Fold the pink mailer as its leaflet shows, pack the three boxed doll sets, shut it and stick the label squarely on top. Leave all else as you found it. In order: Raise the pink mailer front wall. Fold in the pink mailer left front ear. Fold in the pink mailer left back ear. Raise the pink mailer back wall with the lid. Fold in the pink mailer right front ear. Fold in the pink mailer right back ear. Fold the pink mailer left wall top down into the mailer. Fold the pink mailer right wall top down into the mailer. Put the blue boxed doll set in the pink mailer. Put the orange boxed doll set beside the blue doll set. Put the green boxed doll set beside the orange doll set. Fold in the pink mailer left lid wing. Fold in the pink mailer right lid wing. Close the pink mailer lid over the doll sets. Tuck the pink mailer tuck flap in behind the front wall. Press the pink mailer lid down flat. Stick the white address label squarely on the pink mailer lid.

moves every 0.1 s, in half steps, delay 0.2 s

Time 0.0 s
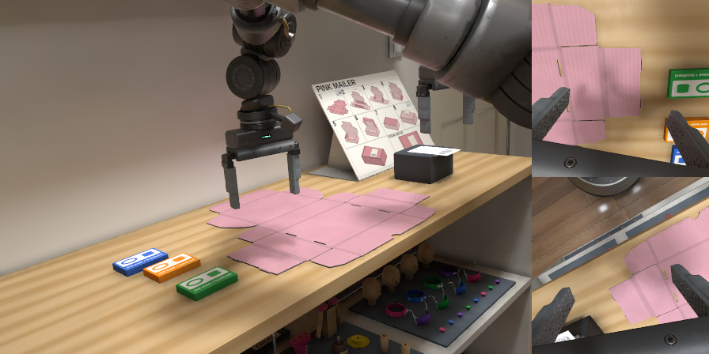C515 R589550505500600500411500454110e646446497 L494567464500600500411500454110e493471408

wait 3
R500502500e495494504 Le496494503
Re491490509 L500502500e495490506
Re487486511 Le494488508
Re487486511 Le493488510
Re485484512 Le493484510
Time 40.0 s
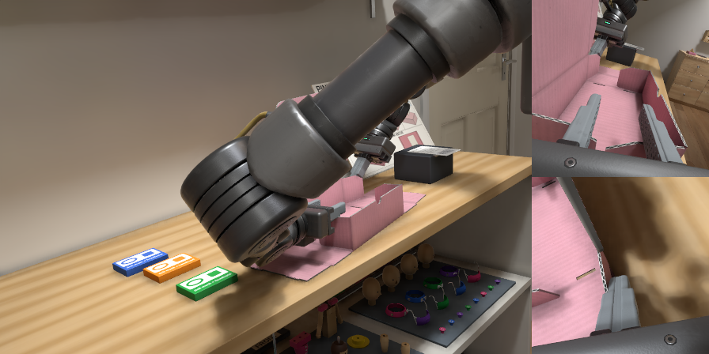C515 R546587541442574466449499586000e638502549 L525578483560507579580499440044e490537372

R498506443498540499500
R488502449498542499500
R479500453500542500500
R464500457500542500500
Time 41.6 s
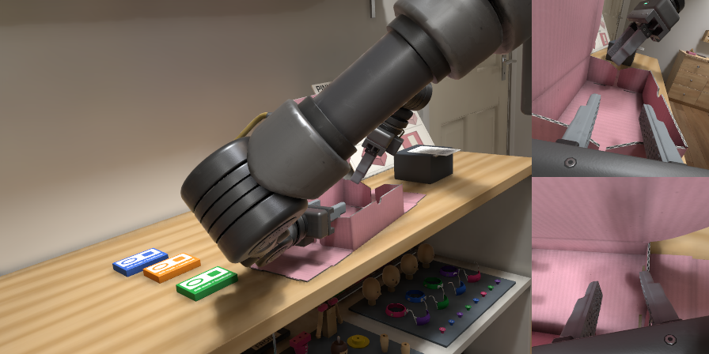C515 R546576519456587519543502590044e623499544 L524578483560507579580499440045e490537372

R532512503490530479500e465464489
R514540512494522486500e473494486
R494568517496512491500e484526487
R484580519e493548487
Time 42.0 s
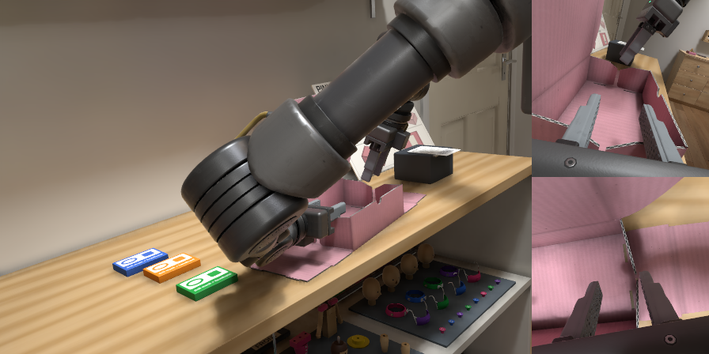C515 R552578520471593521560501580044e616494542 L524578483560507579580499440045e490537372

R482568518e497550487
R488542510e504538493
Re504518497
hold
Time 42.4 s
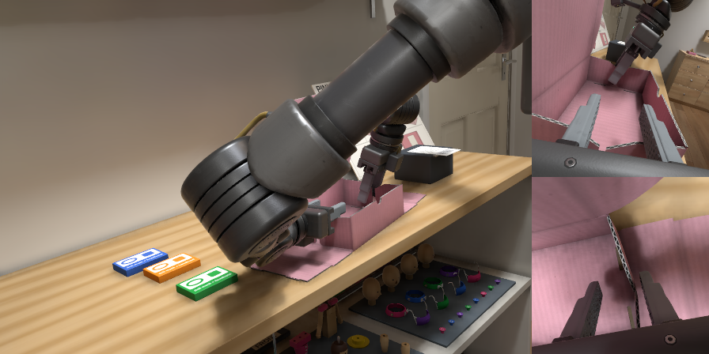C515 R549591523473594521562500579044e616503539 L524578483560507580580499440045e490537372

R499502502500500500460
R499502502500500500460
R499502502500500500460
R497502501500500500460
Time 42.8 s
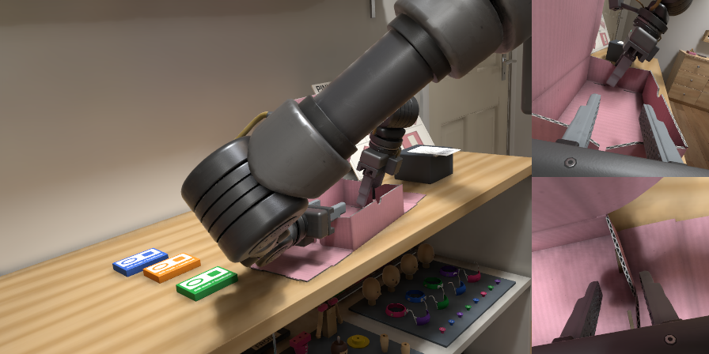C515 R549591523473594521561500579041e616503539 L524578483560507579580499440045e490537372

R497502501
hold
hold
hold
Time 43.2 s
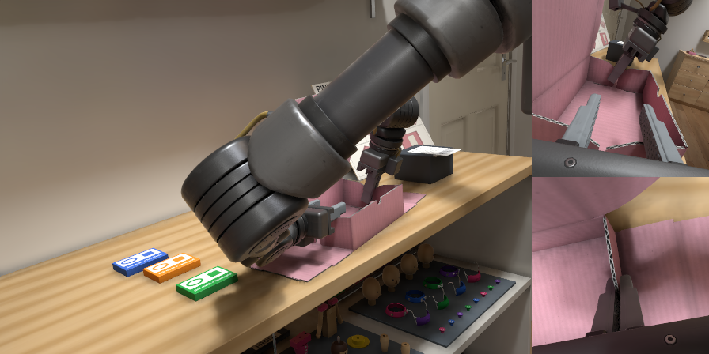C515 R549591523473594522562500578003e616503539 L524578483560508579580499440045e490537372

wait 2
L498506495
L496492491496498500460
L488480485491494500460
L479472480486488497460
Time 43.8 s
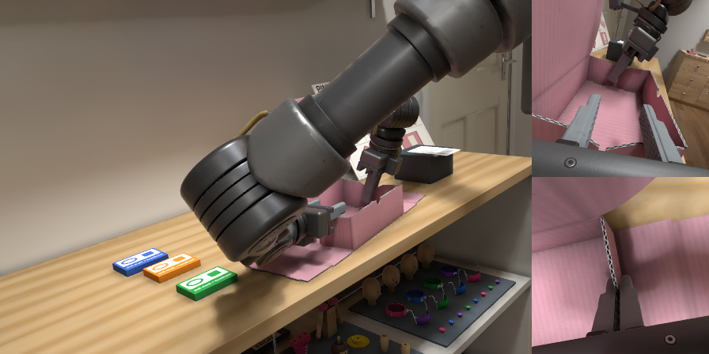C515 R549591523473594521562500578002e616503539 L524578483560509580580498440046e489537370

L472472476479482496460
L469478473472478493473
L465480471471474492500
L464480470468474492500
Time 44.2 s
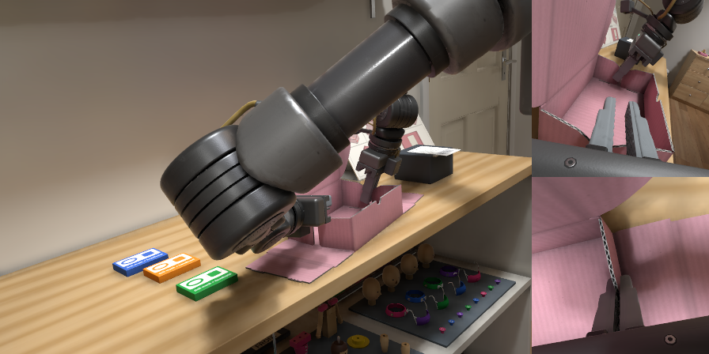C515 R549591523473594521561500579002e616503539 L519573478552518584586488450001e486531362

L465482471468474492500
L465482473470476493500
L465486473471476492500
L459488474471476492500
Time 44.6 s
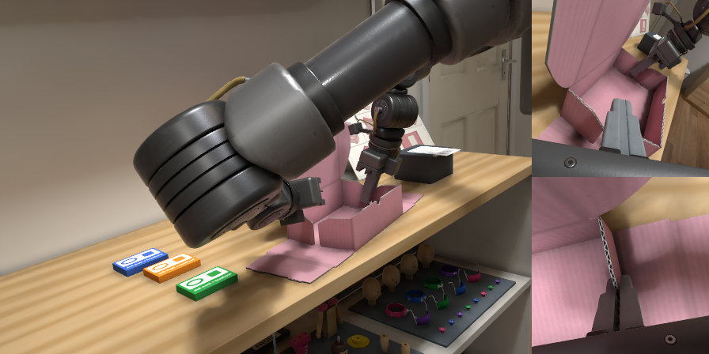C515 R549591523473594521561500579002e616503539 L512570473538534586592475470000e483524353

L455496479469476491500
L449502481469476491500
L446510483467476490500
L443514484469476491500
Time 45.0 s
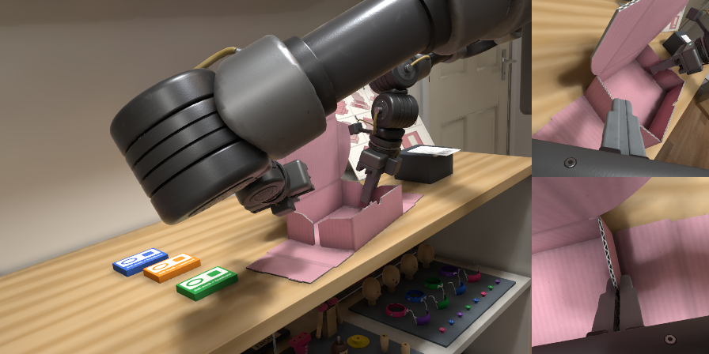C515 R549591523473594521561500579002e616503539 L504568468527549583593465491000e481517350

L442514486469476491500
R499502502500502500500 L442516486469476491500
R494502512496510503500 L442514486467478490500
R488502523492518507500 L440516485467476490500
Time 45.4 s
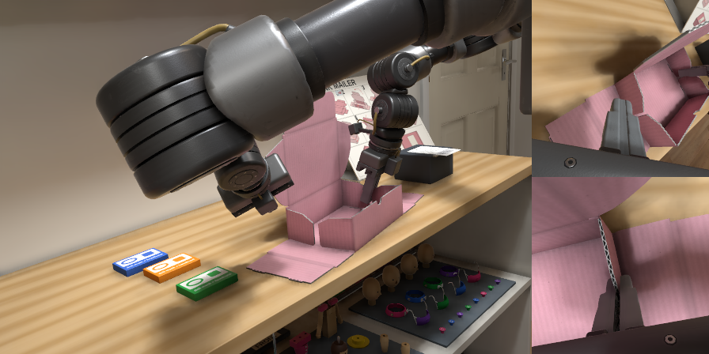C515 R549591523473594521562500579002e616503539 L493571465518564575590459514000e479513352

R486500527489520508500 L442516486467476490500
R489500521489516508500 L444516487469476491500
R490500515491512509500 L444514487469476491500
R494502512490510511500 L447516486471478492500
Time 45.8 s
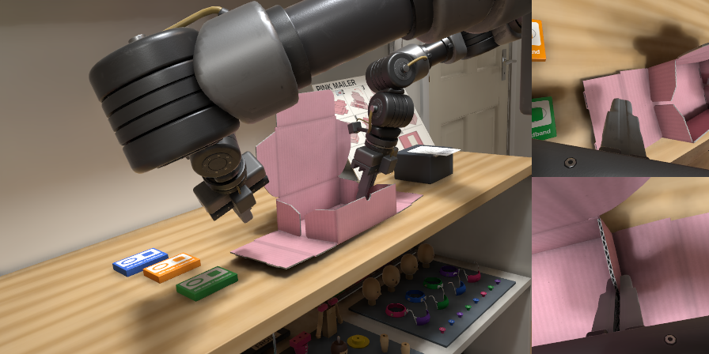C515 R547591527471594519570507571002e618504540 L482574462512578562583458537000e476509358

R498502508485506517500 L471524496479486493500
R502500505477502522500 L496532507
R506500505476500524500 L519536519
R504500505480500521500 L531530527
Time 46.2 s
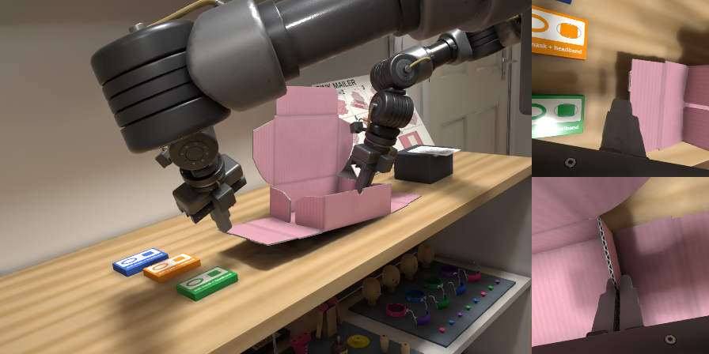C515 R546591529463592512572520567002e626507543 L475578461510585551576460551000e475508365

R504500502486500515500 L545522539
R501500498495500506500 L552514547
R497502496506500492500 L542506540
R496502495516500481500 L527500525
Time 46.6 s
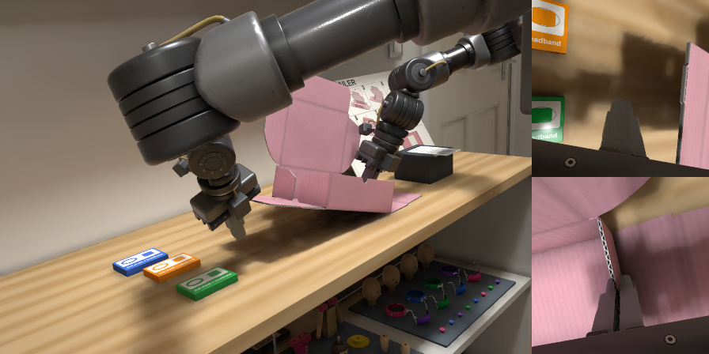C515 R547591529454588504569533564002e635509546 L483583468510585551576461551000e477512372

R494502495521500477500 L516496513
R495502493522500475500 L516494513
R496504495522500475500 L519494519
R496504498524500476500 L523494525500500500540
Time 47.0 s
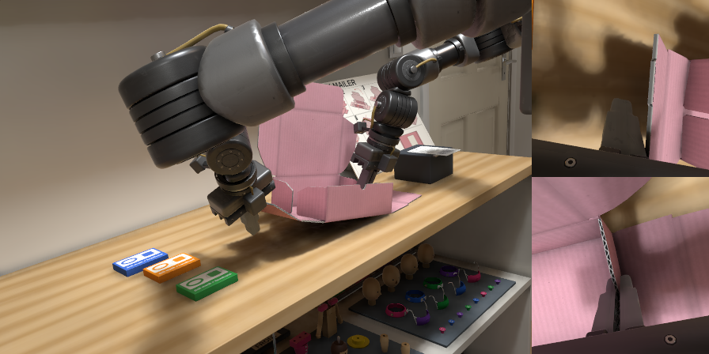C515 R546591528465593514572517567003e623506542 L487583471510585551576460551000e477513375

R500506500518500482500 L527494530500500500540
R500510500511500488500 L527490530500500500540
R502512501506498492500 L527480530502500501540
L524470528501500498533
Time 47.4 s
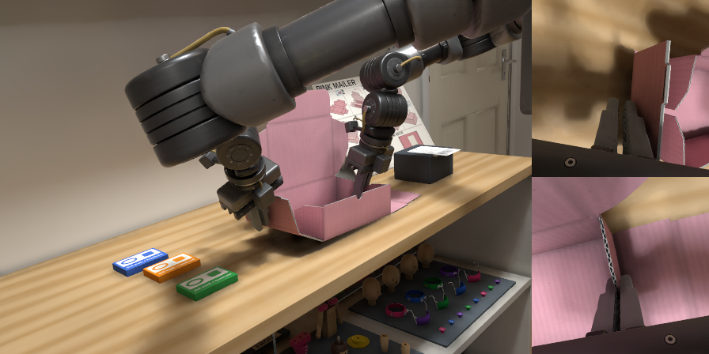C515 R545590528475594525574502568003e613504538 L491581476510585551576460551022e478514380

L522458527502502496500
L526452529505504496500
L532464534508504493500
L538480540509504491500
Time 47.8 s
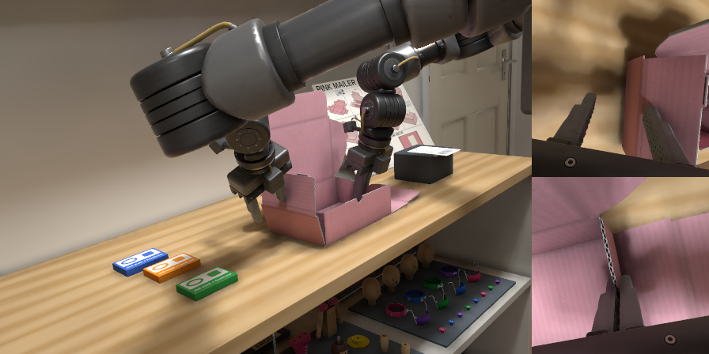C515 R545590528476594525573501568002e613504537 L496574481511584553576459550054e477512385

R502512501 L543502543507504490500
L542518542
L536532534496498503500
L531538527489494512500
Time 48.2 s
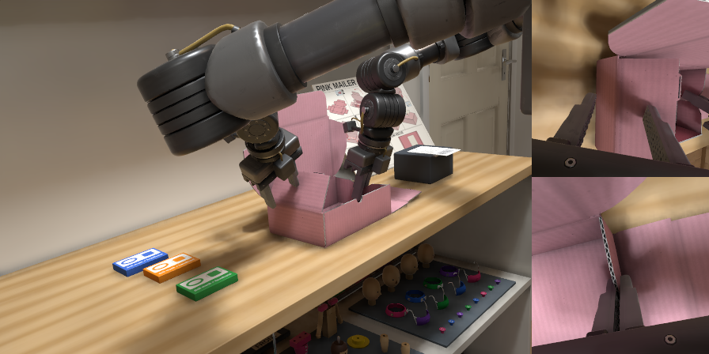C515 R545590528476594525573501568002e612504537 L504573489517581556575453546054e479514390

L524542519480490521500
L516540513476486526492
L506536505475486530500
L496532503481486533500
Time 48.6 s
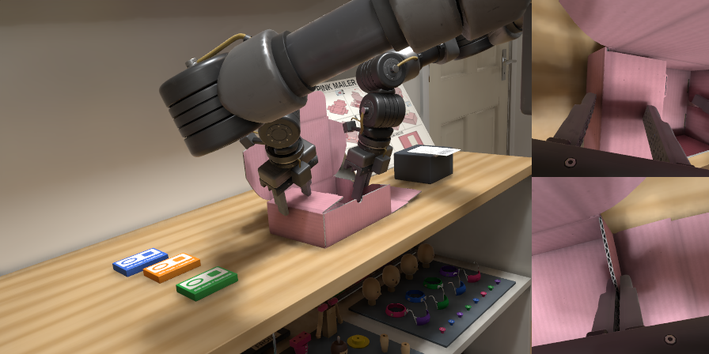C515 R545590528476594526573500568002e612504537 L509580493505588548577466554055e483515402

L492526507492488534500
L484522514502488535500
L477520515509490534500
L473522513509490534500
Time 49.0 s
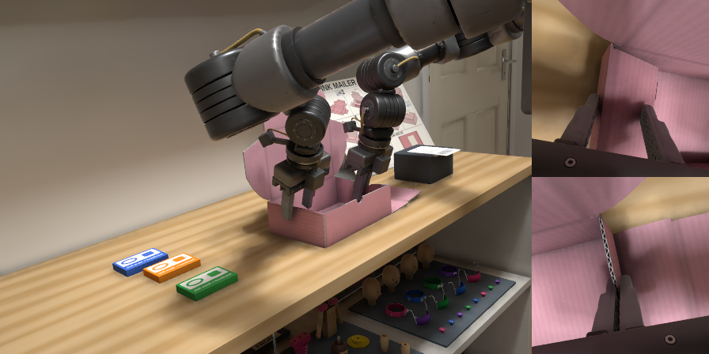C515 R545590528476594526573500568002e612504537 L507584493480589541576488563047e488515413

L470526502499486533500
L469528495492482529500
L478520495490486520500
L488510498
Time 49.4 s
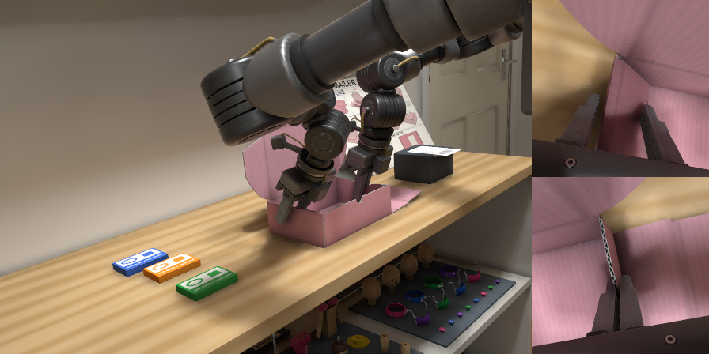C515 R545590528476594526573500568002e612504537 L503588494459582539572502570047e493518419

hold
L494502499499500502460
L496502500499500502460
L496502500500500500460
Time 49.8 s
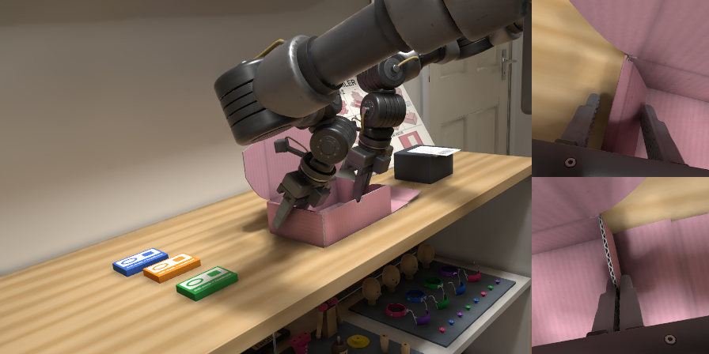C515 R545590528476594526573500568002e612504537 L502589494455581536570507572047e495519421

L497500501500500500464
L495502497
hold
hold
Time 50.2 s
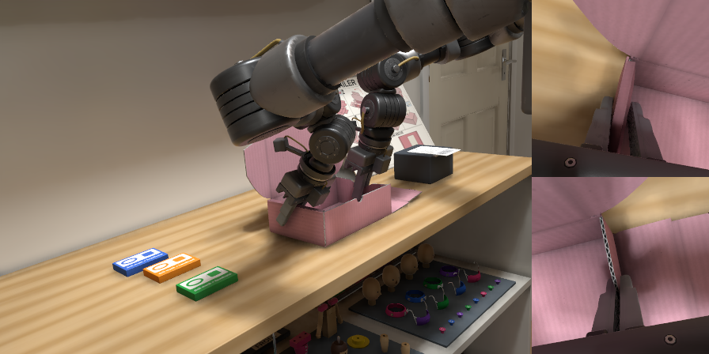C515 R545590528476594526574500568002e613504537 L502588493456581539571504571010e493518419

hold
L495518504496498500497
L495526504500502496500
L495532504500502496500
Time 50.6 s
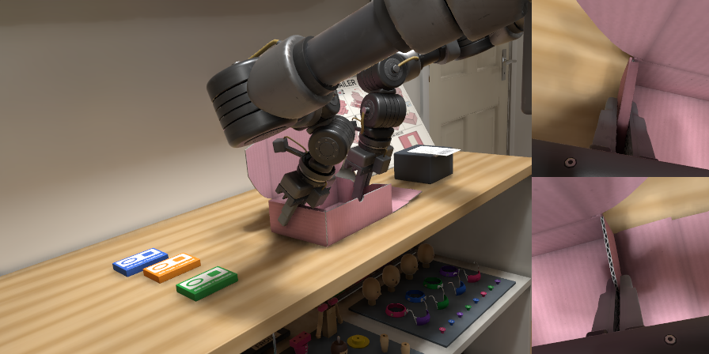C515 R545590528476594526574500568002e612504537 L502588493458581541572503570009e492518417

L495536504497502496500
L495542504496502498509
L496546503499502497500
L493532505
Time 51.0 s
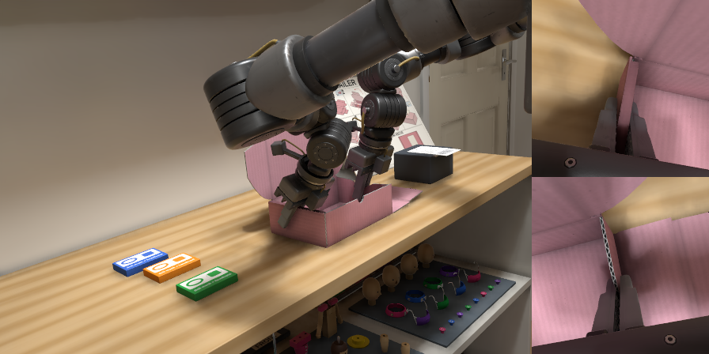C515 R546590528476594526574500568002e612504537 L502591493461582541573501569010e492519416

L493530505
hold
hold
R498510499498498499525 L492516507506502505490
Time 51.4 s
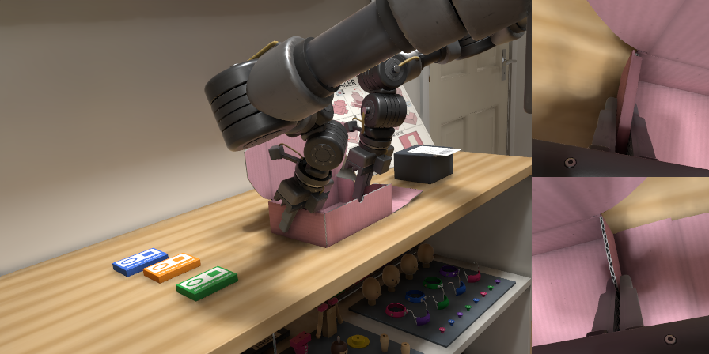C515 R546590528476594526574500568002e612504537 L502592493462584540573500569010e492519416

L492506507
R498506499 L492502507
R500490500 L495498506
R512458490
R521430486499500502473e507444517
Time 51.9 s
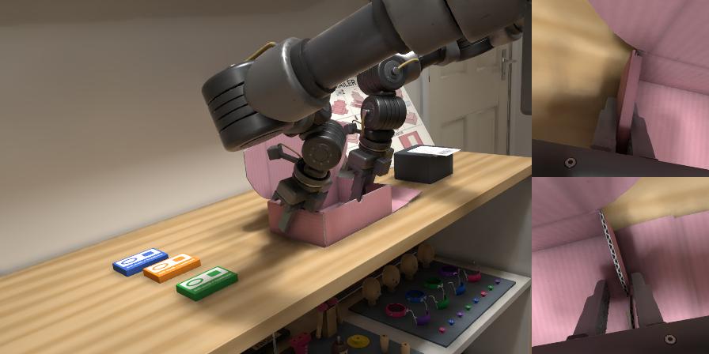C515 R545591528476594525573500568027e612504537 L501591494463584540573500568009e491519415

R530418498495498506500e536436534
R540428518490494511500e569446545
R550446542483492516500e618472559
R556460561480490521500
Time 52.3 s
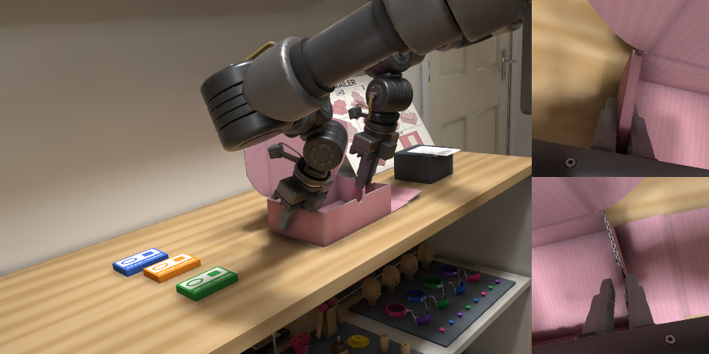C515 R550579527474594523572503569000e619494543 L501591494462583541573500568009e491519415

R563480571480490521500
R564492571481490519500
R567504571482490518500 L498502499507500499500
R568510573485490517500 L498502499510500494500
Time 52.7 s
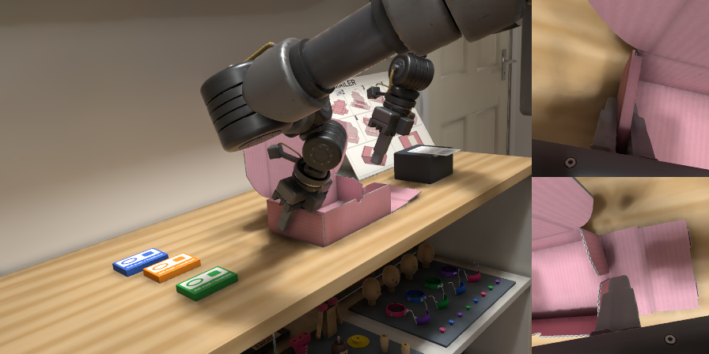C515 R561572538461591510566521572000e647494552 L501591494462583541573500568009e491519415

R570516574485492517500 L496502498514500489500
R564516567487492516500 L496502498516500486500
R536522539490496511500 L496504498522500480500e471500438
R507526508 L496504495526500475500
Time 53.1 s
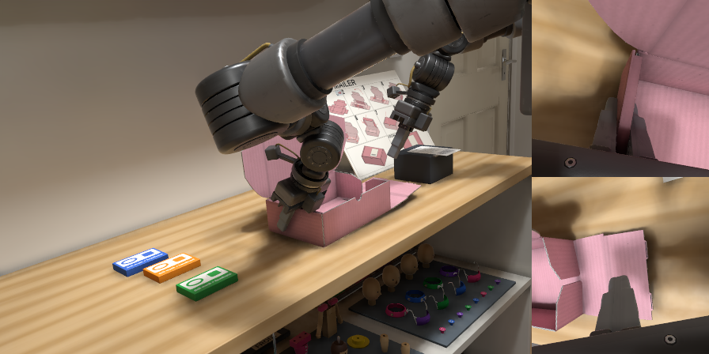C515 R574574552451587497559536572000e670497553 L501591494466582545573493568009e488519409

R480530483 L496502495526500475500
R467528472 L494502495523500481500
R454522458 L496500498516502490500
R449518451
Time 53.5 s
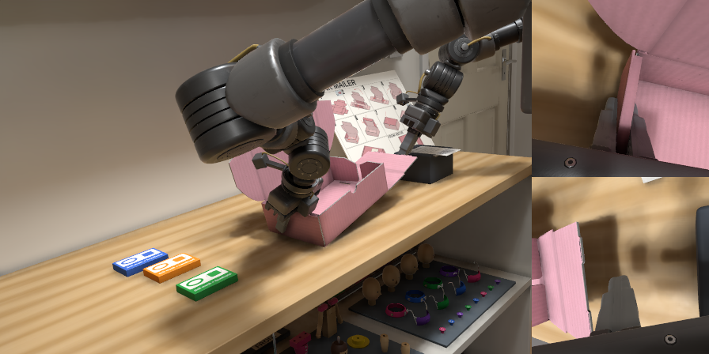C515 R575579553448585494557540572000e669500552 L500591493479580557569471566009e484520397

R458508460 L501502503495502511500
R473502477 L503504504485502519500
R484498487 L504504505479502527500
R484498487e484496501 L504504505478500529500
